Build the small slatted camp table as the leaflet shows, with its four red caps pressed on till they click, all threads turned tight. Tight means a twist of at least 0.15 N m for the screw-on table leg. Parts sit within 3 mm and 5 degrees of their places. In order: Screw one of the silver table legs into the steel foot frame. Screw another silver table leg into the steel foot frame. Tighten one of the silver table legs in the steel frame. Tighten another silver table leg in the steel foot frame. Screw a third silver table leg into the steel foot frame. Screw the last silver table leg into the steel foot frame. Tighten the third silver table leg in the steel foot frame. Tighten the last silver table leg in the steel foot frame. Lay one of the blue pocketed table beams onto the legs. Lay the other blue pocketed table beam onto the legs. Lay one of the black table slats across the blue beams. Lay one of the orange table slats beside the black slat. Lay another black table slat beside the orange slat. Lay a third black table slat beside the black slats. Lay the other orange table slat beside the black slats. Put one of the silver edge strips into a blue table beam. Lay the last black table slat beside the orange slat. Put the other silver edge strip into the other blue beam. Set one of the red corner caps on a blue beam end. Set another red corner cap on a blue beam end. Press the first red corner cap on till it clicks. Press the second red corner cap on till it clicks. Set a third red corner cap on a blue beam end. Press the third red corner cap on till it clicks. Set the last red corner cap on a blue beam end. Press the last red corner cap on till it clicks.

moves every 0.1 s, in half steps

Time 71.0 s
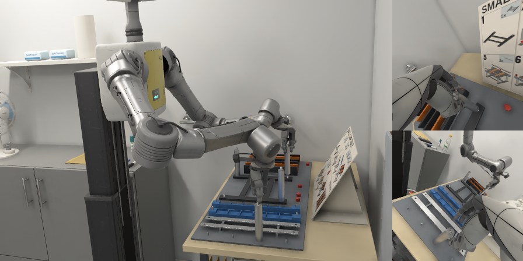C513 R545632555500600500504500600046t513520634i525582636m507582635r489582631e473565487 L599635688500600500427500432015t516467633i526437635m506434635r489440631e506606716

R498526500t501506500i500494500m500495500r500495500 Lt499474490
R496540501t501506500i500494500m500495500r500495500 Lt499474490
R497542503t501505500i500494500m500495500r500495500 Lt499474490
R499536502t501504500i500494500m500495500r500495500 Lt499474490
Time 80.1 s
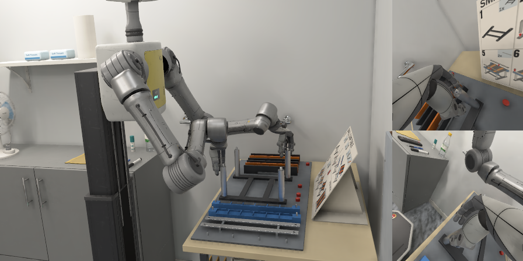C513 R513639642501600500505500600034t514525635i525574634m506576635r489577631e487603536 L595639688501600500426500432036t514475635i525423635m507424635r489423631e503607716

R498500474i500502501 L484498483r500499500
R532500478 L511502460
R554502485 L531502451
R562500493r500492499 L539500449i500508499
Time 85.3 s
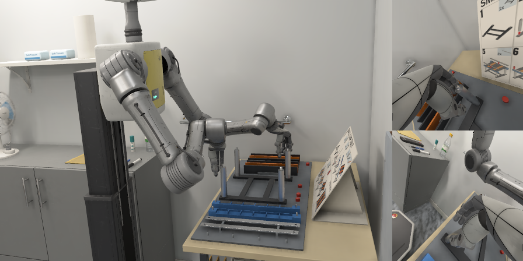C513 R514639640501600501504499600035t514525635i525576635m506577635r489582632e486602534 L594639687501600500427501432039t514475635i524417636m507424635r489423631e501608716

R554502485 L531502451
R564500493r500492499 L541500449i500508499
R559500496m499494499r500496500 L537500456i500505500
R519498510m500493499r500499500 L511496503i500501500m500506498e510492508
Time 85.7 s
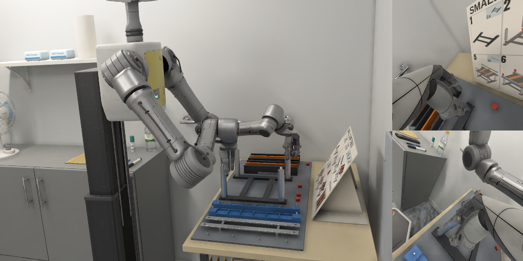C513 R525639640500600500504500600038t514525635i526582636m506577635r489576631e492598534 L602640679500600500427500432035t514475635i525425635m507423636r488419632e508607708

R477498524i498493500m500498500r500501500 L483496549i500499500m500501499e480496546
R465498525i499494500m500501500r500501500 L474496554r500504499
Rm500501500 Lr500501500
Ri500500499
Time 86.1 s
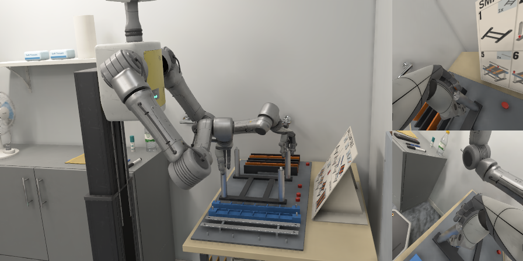C513 R521639644501600500505500600034t514525635i524575636m507577635r489577631e491600537 L598639687501600500426500432036t514475635i525424635m507424635r489424631e505607715

Ri501501500 Lr500499500
hold
hold
L496496501
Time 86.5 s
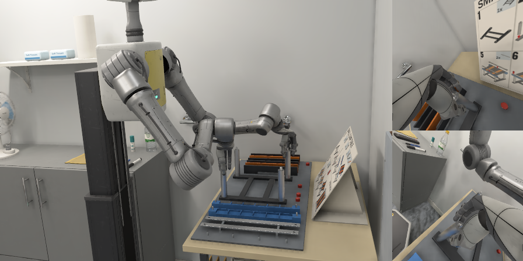C513 R521639643500600500505500600035t514525635i525576636m507577635r489577631e492600537 L599639687500600500427500432036t514475635i525424635m507424635r489423631e505607715

hold
R496498499 L496496501
R496498499
hold
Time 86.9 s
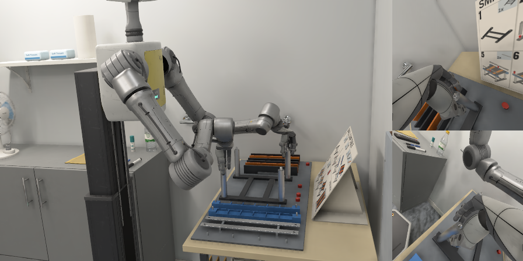C513 R521639643500600500505500600035t514525635i525576636m507577635r489577631e491600537 L598639687500600500427500432036t514475635i525424635m507424635r489423631e505607715

hold
L483498506
L470500511
L469500499
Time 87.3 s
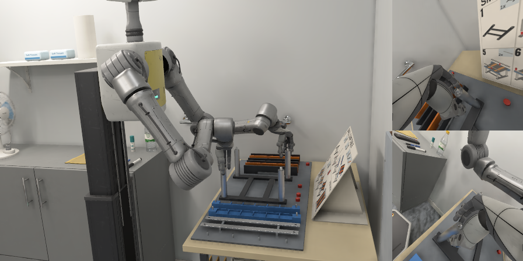C513 R521639643500600500505500600035t514525635i525576636m507577635r489577631e491600537 L595639689500600500427500432036t514475635i525423635m507423635r489423631e502607716

R492500500 L483498480
R466502496 L507498463
R444504489 L527498452i500505500
R459502477 L537498448i500508499
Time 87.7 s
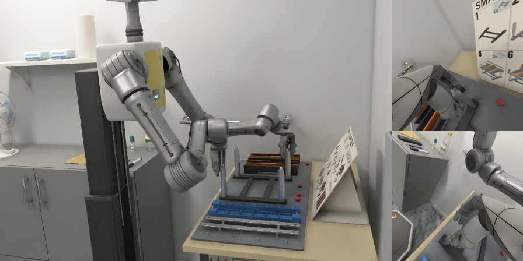C513 R515640643500600500505500600035t514525635i525576636m507577635r489577631e488602536 L597639684500600500427500432039t514475635i525421636m506418636r489423631e504608712

R493500473 L536498454m501505500
R528498479 L519498493i501500500m500507500
R551500488 L495498538i500499500m500502500r501507499e492496533
R561500496498502500500r499492499 L467500558r500506499
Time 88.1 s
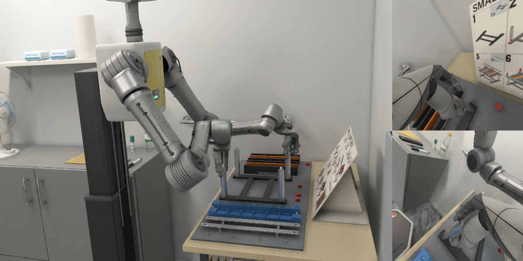C513 R518640640500600501504499600038t514525635i525576636m508583637r489581632e489600533 L601639683500600500427500432035t514475635i525424635m507424636r489422631e508607711

R558500500r500494499 L454498546i500499500r500502500
R515498513m499492498r500499500 L462498511m500499500r500499500
R470498520i498494499r500501500e485520522 L481498482
R437498513i498495499m500499500 L507498461
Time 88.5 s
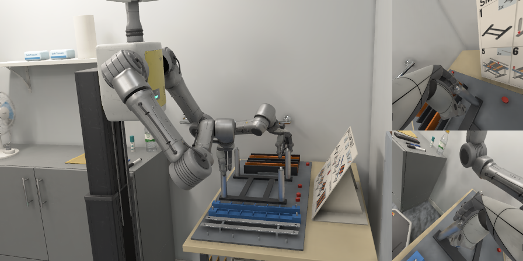C513 R520640643500600500505500600034t514525635i525576636m506575635r488577631e491600536 L594640686501600500427500432039t514475635i525418636m507423635r489423631e501608716

R434498500i499499500m500501501 L526498453i500504500
R461500483i500501500m500501500 L537498450i500508500
R494500475m500501500 L539498456i500505500m501506499
R528500479 L521498493i500501499m500508498
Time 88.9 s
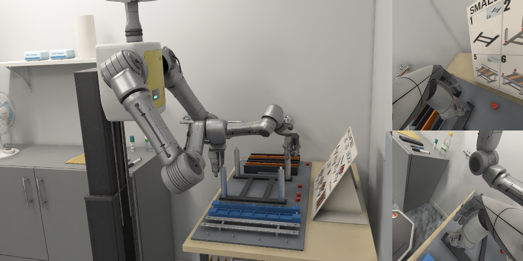C513 R513640641500600500505500600035t514525635i525576635m506576635r489581632e486603534 L601639680500600500427500432036t514475635i525425636m507422636r488418632e508607708

R551500488 L494498536i500499500m500502500r501506500e491494531
R561498496r500492499 L466498556i500498500r500505500e469502551
R555500499m499493499r500494499 L453498544m500499500r500501500
R517500510m499492498r500499500 L462500513
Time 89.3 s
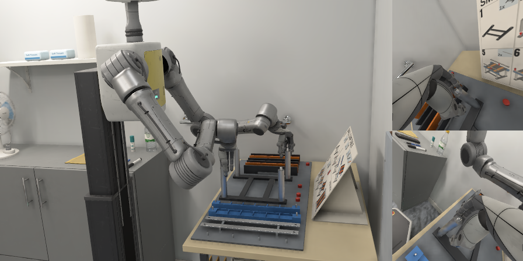C513 R524640640500600500505500600038t514525635i526582636m507577636r489576631e492599534 L595640688500600500426500432036t514475635i525423636m507424635r489424631e503608716

R470498522i499494499m500498499 L481498482
R438498515i499495500 L507498461
R434498500i500499500r500501500 L526498453i500505499
R461500483m500501501 L537498450i500508499
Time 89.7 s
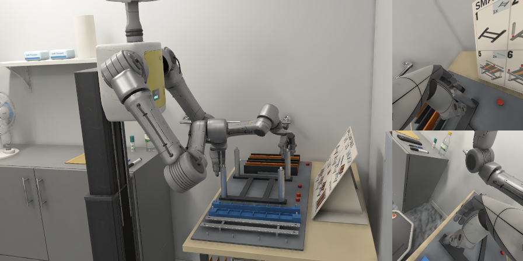C513 R515640643500600500505500600034t514525635i525576636m507576635r489577631e488603536 L597640684500600500427500432040t514475635i525421636m506418636r489423631e504608712

R496500474 L539498456m501506499
R530500478 L519498493i499500500m500507499
R551500488 L494498536i500499501m500502500r501506499
R561500496r499492499 L466500556i500498500r500505499e467502549
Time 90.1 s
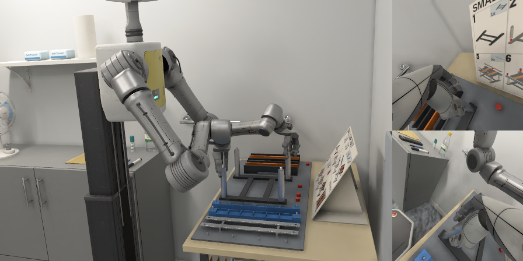C513 R518640640500600500504500600038t514525635i525576635m508583637r489581632e489600534 L601640683500600500427500432035t514475635i525424635m506424635r489422631e507607711

R558498500m498493498r500494499 L453498544m500499500r500501500
R517498512m499491498r500499500 L463498515
R472498521i498494499m500497499 L482498484r500499500
R437498513i499496499m500501500 L507498461i500501500
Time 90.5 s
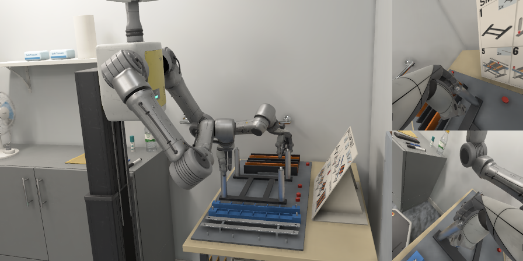C513 R520640643500600500505500600034t514525635i525576635m506575635r488576631e492600536 L594640686501600500427500432039t514475635i525418636m506423635r489423631e501608716

R432498498i500499500 L526498453
R459500483r500501500 L537498450i500507500
R496500476i500501500 L540496453i500505500
R532500478 L521498493i500501500m501508499
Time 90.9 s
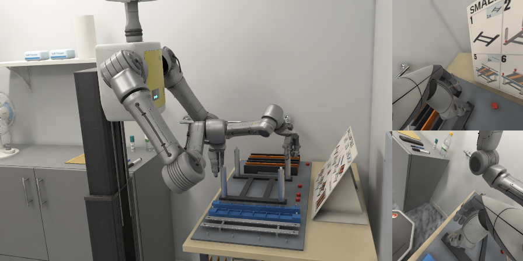C513 R513640641500600500505500600035t514525635i525576635m506577635r489580631e487602534 L600640680500600500427500432036t514475635i525424636m506422636r488418632e508607709

R552500487r500497500 L494498534i500499500m500503500r501506499e491496531
R561500496r500492499 L466500556m500501500r500505499
R560498500m498493499r500493499 L454498546m500499500r500501500
R517498512i499498500m499491498r500499500 L463498515
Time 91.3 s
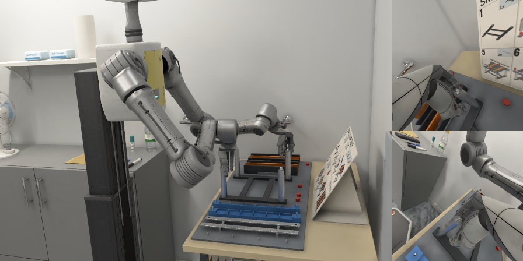C513 R525640640500600500505500600038t514525635i525581636m506577635r489576631e493598534 L595640689500600500426500432035t514475635i525423636m507424635r489424631e503608716

R468498522i499494500m500497500 L481498482
R436500516i500495500m500501500e466530514 L507498461r500499500
R435498502i500499500r500501500e461526501 L526498453i500504499
R461498485m500501500 L537496450i500508499
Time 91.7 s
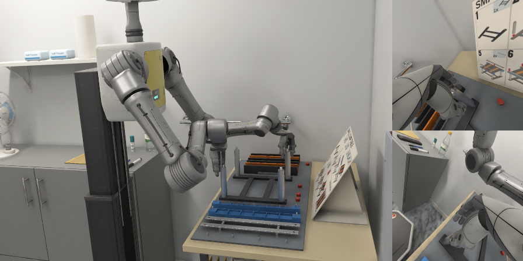C513 R513640643500600500505500600035t514525635i525575635m506577635r489577631e488603536 L597640683500600500427500432040t514475635i525422636m506417637r489423631e504608713

R496500476i500501500 L540496453
R530500478 L521498493i500501500m500508498
R551500488 L494498536i500499500m500502499r501506499
R559498496r499494499 L467498558r500505500e469502549
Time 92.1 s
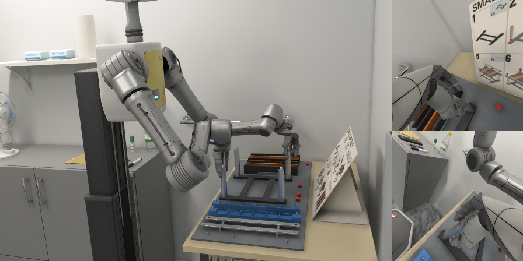C513 R520640640500600500504500600038t514525635i525576636m508583637r489578631e489600534 L600640684500600500427500432035t514475635i525424635m507424635r489423631e507607711

R558498500r500496499 L456498548m500499500r500501500e462504546
R519498512m499493499r500499500 L465498515
R480500521m500498500 L482498484
R469498516i499497499 L507498461
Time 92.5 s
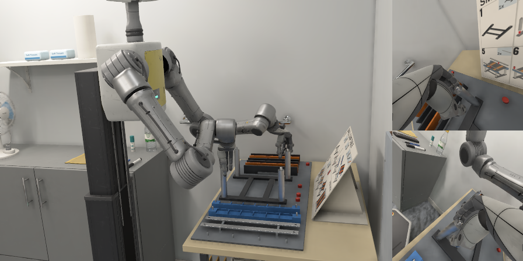C513 R522640643500600500505500600035t514525635i525577636m506576635r489577631e492599537 L594640687501600500427500432038t514475635i525419636m507424635r489423631e502608716

R483498506i500499500m500501500 L526498453
L537498450i500506499
Ri500501500 L539498456
L511498503m500506499
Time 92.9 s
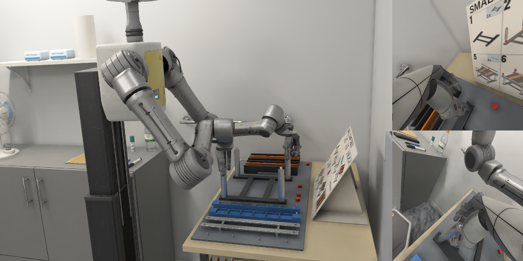C513 R521640644500600500505500600035t514525635i525576635m506577635r489577631e492600537 L601640680500600500427500432036t514475635i525424635m506422635r488419632e508607709

L481496550i500499500m500501500
L473496552r500503500e477498543
L487496524e495496520
hold
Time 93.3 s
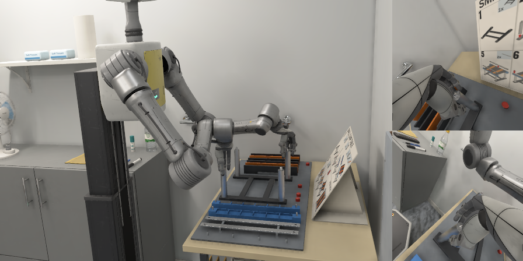C513 R520640644500600500505500600035t514525635i525577635m506577635r489577631e491600537 L598640687500600500426500432036t514475635i525423635m506424635r489423631e505607715

L501500496r500499500
hold
hold
hold
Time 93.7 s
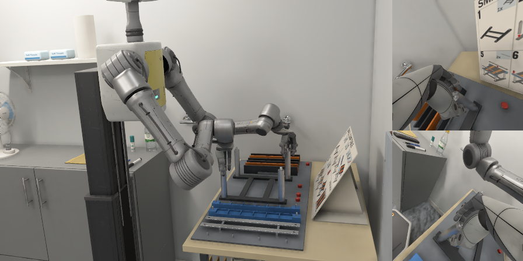C513 R521640643500600500505500600035t514525635i525577635m506577635r489577631e492600537 L598640687500600500427500432036t514475635i525423635m506424635r489422631e505607715

hold
hold
hold
R500498498 L500498498
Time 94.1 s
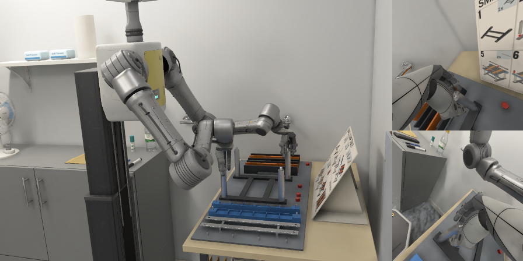C513 R521640644500600500505500600035t514525635i525577635m506577635r489577631e492600537 L598640687500600500427500432036t514475635i525423635m506424635r489422631e505607715

R501498498 L499500496
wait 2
R498500499
hold
Rt501505500i500497500m500496500r500497500 Lt501495499i500502500m500503500r500504500
R499500496t501508500i500494500m500493500r500493500 L496500499t501492499i500506500m500507500r500507500
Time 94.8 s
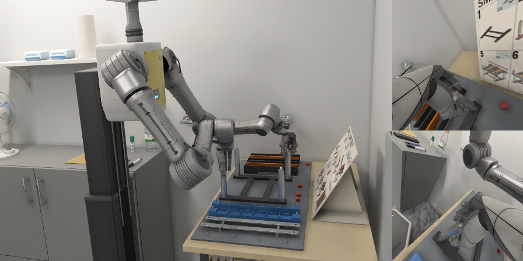C513 R521640643500600500505500600034t514526635i525576635m506576635r489576631e492600537 L599640687500600500427500432035t514474634i525423635m506424635r489423631e505607715

R501502496t502511500i500491500m500490500r500490500 L494500499t502489500i500509500m500510500r500510500
Rt501505500i500490500m500495500r500495500 Lt501491500i500511500m500507500r500505500
Ri500495500m500495500r500495500 Lt500498500i500504500m500505500r500506500
Rt501510497i499496499m500497499r500496500 Li499500500m500502499r500505500
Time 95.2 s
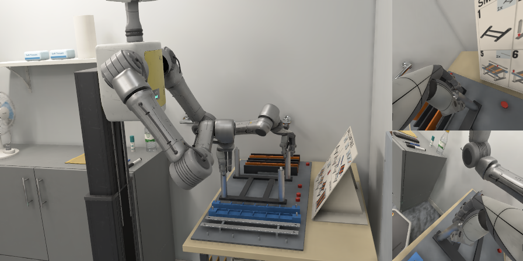C513 R522641643500600500505500600020t516533635i525569636m506568636r489568631e492600537 L598640687500600500427500432019t516467635i526432636m507431636r489432632e504607715

Rt503529489i498487495m500492497 Lt502481493i498509496m500507497r500505500
Rt504537483i498482492m500490495 Lt505463484i497519493m499511495
R498498500500514500500t504536483i498481492 Lt507452473i497526488m499516493
R496498501500540500500t504537483i497479492m500488495r500498500 Lt506454475
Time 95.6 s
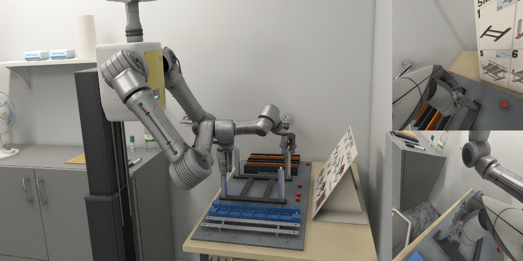C513 R522641643500600500508500600016t516536634i526569635m507568635r489564631e491601537 L598641686500600500426500432015t516464634i526434635m506431635r489437632e504607715

R497498503500568500500t505539481i496477491m499486494 L498498500500500500500t506455474i495525489m500517492r500501500
R497498503500588500500t506543477i496475489m499484493r500499500 L500496502t506456475i492518492m500519492
R497498503500598498500t506546474i496473488m499484493 Lt506458477i492516493
R497498503500602498500t506544476i496474489 Lt505461480i493516493m500518492
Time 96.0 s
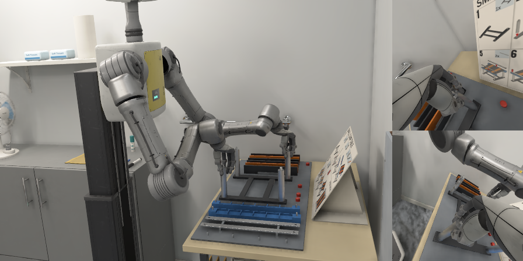C513 R521641643499600500560500580015t516536634i525568635m506567635r489562631e470614547 L598640686500600500426500433013t517462633i527437634m505431636r489438632e505607715

R497496503500580498500t506542477i496475489m500486494 L499498504500514500500t504465483i495516493m501517493
R500498500500544498500t505541479i498476490m500486494 L499498504500540500500t503468485i495514494m501514494
Rt505540480i500477491 L499498504500566500500t503471487i495513495m501513495
Rt504539481i499479492 L501498506500588500500t503472488i496512495m501514494e481460601
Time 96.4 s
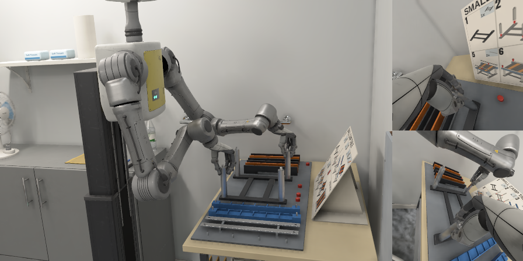C513 R521641643500600501584500554016t516536634i524568635m507568636r489563631e458620558 L598640686500600500412500453013t516463633i526436634m505431636r489438632e502605722

R500498500t504537483i498480492m499486494 L501498506500598500500t502473488
Rt504534484i497481493m499487494 L500498508500600500500t503471487i497513495
Rt503533485i497482493 L500498508498578500500t503467485i497514495m501515494
Rt503532486i497483494m499488495 L502496508498540499500t505462481i497518492
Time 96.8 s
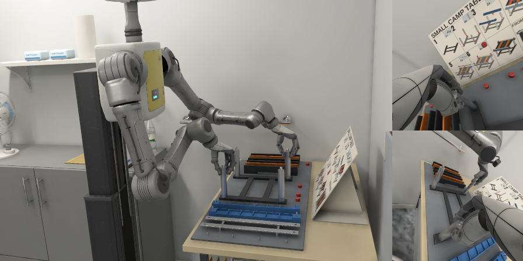C513 R521641643500600501584500554016t516536634i525568635m507568636r489563631e458620558 L598641686500600500401499516013t516463633i524438634m506430636r489438632e501594741

Rt503532486i497482494 Lt505459478i498519491m500516493
Rt504534485i497481493m499487495 Lt505460478
Rt503533485 Lt505460479i498517492
Rt501518494i498490497m500494497 L505496511502502500500t502479492i498506497m500509497
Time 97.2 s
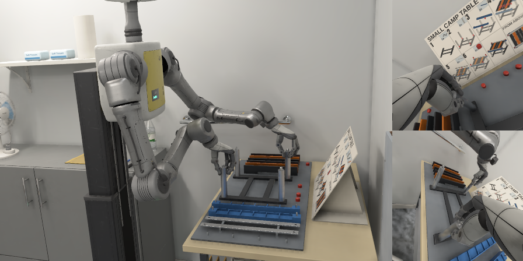C513 R521641643500600501584500554015t516536634i525568635m506568636r489563631e458620558 L597641686500600499402500520010t517462633i525442632m506430636r489438632e500593743

R500500502t500499500i500499500m501500500 L507498511t500501500i499497501m501501500
Ri500501500m500501500r500501500 Lt500501500m501500500r500499500
Rm500501500 L505500511t500501500i500497501
Rt500501500i500501500m500501500r500502500 Li500498500m500499499r500498500
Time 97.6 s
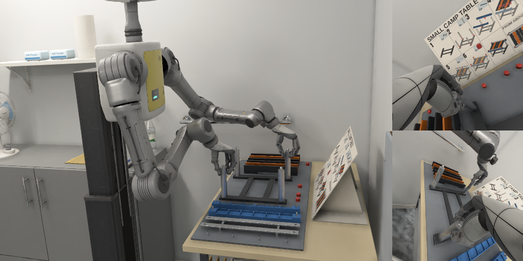C513 R521641643500600501585500553020t516533634i526570635m506569636r489563631e458620559 L598641686500600500402500521017t516467634i524438634m507429636r489437632e501593743

R498500500t500500499i500501500m500502500r500502500 Lt500498499i499498500m500498500r500498500
Rt500497499i500505500m500505500r500506500 Lt500502499i499495500m500495500r500494500
Rt499491499i500508500m500508500r500512500 Lt499508500i499489501m500493500r500488500
Rt498488500i499510500m500509500r500512500 Lt498511500i500484501m500492500r500488500
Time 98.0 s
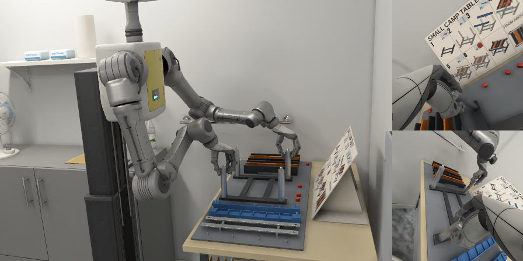C513 R522641643500600500585500553025t515531634i526573635m506572636r489567631e458620559 L598641687500600500402500521024t515469633i524432634m507426636r489433632e501593743

Rt499492500i499506500m500505500r500509500 L498496499t498510500m500496499r500490500
Rt500497501i500502500 Lt499504501i501496501m500499500
Rt500503501i500497500m500498500r500501500 L497490497m500501500
R498500499t501507499m500498499r500499500 L497472497t500498500
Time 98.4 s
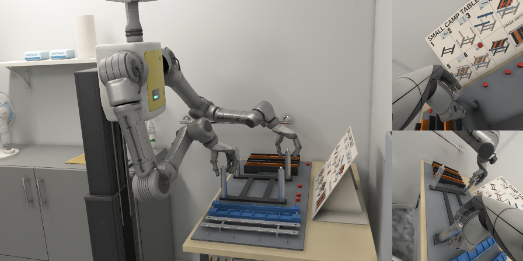C513 R522641643500600500585500553041t514522634i525580635m506579636r489579631e458620558 L598641687500600500402500521043t514479634i525419635m507421635r488421632e501592743

R498500499500496500500t502518496i499491498m500494498 L499448496500502500500e518474516
R498498499500486500500t500503500i500498500m500499500 L505422486500506500500i500501500
R498496500500470500500t499495501i500501500 L508406473500512500500
R498494500500456500500t498491502 L506402455500518500500
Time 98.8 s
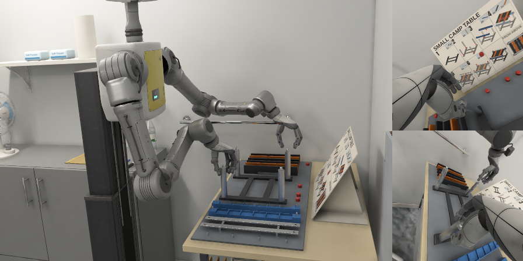C513 R521641644500600500579500562030t515529634i525575635m506576635r489577631e461619555 L599626685500600500403500525040t514477634i525421636m507421636r488421632e506586746

R500496498500444500500t499495500 L497416447500524500500
R500496498500438500500t500499500 L474462459500526500500
R498496500500436500500 L453508474499522502500
R497494503500442500500 L453530491499516502500
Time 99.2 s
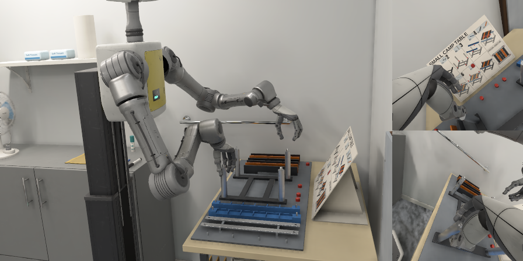C513 R522641644500600499546501589035t514525634i525577635m506576635r489577631e476611544 L595618676500600500409500541039t514477634i525422636m507421636r488421632e509582748

R496494501500452502500 L467524498500508500500
R498496499500466502500 L481512498500504500500
R500498498502476501500
hold
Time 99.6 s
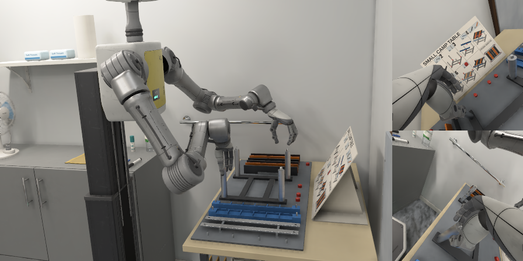C513 R522640644500600499521501598035t514525634i525577635m506576635r489577631e486605540 L591621676500600500411500545039t514477634i525422636m507421636r489421632e506583749

R498498499
R496498499500500500500
hold
R498498499
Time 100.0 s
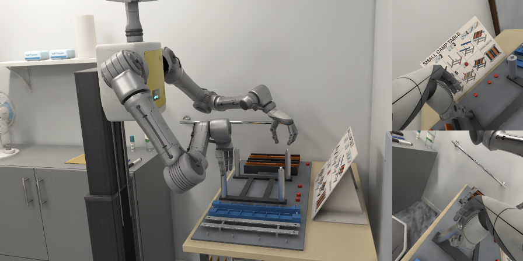C513 R521640644500600500519500598035t514525634i525577635m506576635r489577631e487604539 L591621676500600500411500545039t514477634i525422636m507421636r489421632e506583749

Ri500501500m500499500
Rt501504500i500497500m500496500r500496500
R501500496t501507500i500494500m500492500r500493500
Rt502510500i500490500m500490500r500490500 L498498499
R499500496t501509500i500490500m500494500r500495500
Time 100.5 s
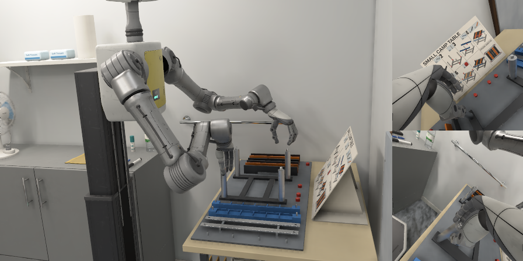C513 R522640644500600500519500598026t515530634i525573635m506571636r489572631e487604539 L591621676500600500411500545039t514477634i525422636m507421636r488421632e506583749

Rt500498500i500496500m500495500r500495500
Rt500501500i500500499m500499500r500495500
Rt502521493i498490496m500493497r500494500
Rt505540482i497480492m500489494
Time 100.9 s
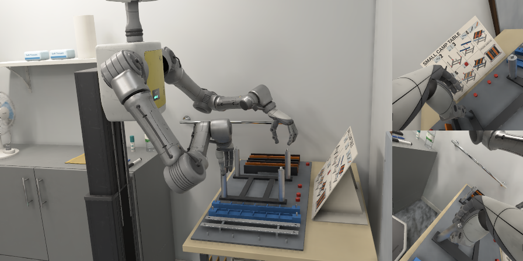C513 R522640644500600500519500598020t515531635i525568635m506566636r489565631e487604539 L591621676500600500411500545039t514477634i525422636m507421636r488421632e506583749

R498498499500516500500t506543479i497478491m499488494
R496498501500540500500t506545476i497475489m499487494
R496498501500564498500t506546474i497473488m499486493
R496498501500582498500t506546474
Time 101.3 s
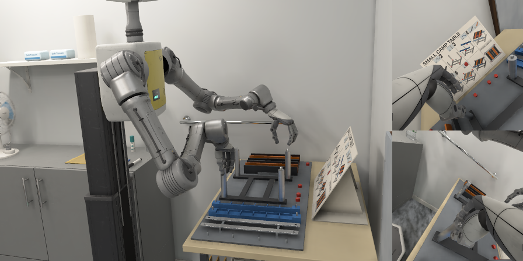C513 R522640643500600499542501591015t516534634i521568635m506563634r489562631e478610543 L591621676500600500411500545039t514477634i525422636m507421636r488421632e506583749

R495498503501586498500t506546475m500489495
R491498506502582500500t506544476i496475489
R493498506500560500500t505540480i495478491
R496498507500532500500t504536483i494481493m500491496
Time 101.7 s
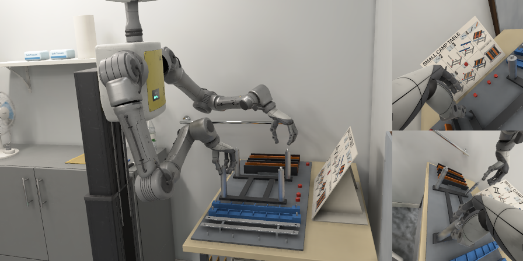C513 R522640643500600500582500557012t516535633i530566635m505563634r489562631e460619557 L591621676500600500411500545039t514477634i525422636m507421636r489421632e506583749

Rt504531486i492484494m500492496
Rt503528488i493485494
Rt503525491i495486495m501493497
Rt501513497i499493498m501497499
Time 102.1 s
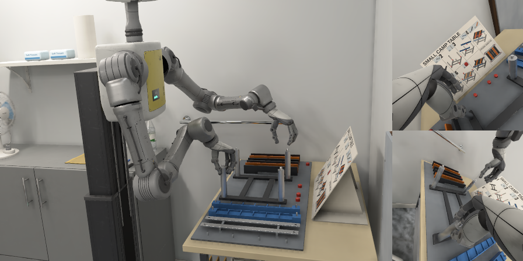C513 R522640643500600500584500554014t516534634i526567635m505563634r489562631e459620559 L591621676500600500411500545039t514477634i525422636m507421636r489421632e506583749

R497500505t500501500i501500500m500501500
Rt500501499i502500500r500501500
R497500503t500501499i501501500m499501500
Rt500501499i501502500m500501500r500502500
